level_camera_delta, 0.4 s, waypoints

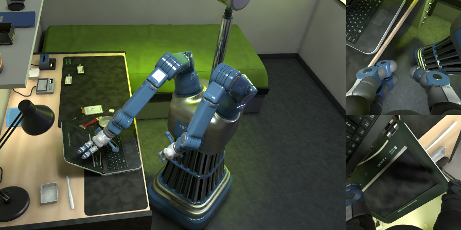R -264 1202 1069, -62 76 -16, -35 -46 -82, 115, tips 0 -84 107, 15 84 109, -15 83 109. L 85 1233 1093, -39 84 37, 71 2 71, 20, tips 0 22 116, 15 -20 117, -15 -20 117. Camera 1324, 6 67 74, 100 -9 0

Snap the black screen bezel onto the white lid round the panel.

R485495535467539491500t500500499i500499501m500500500 L410490520499501502501i500500500m500500500
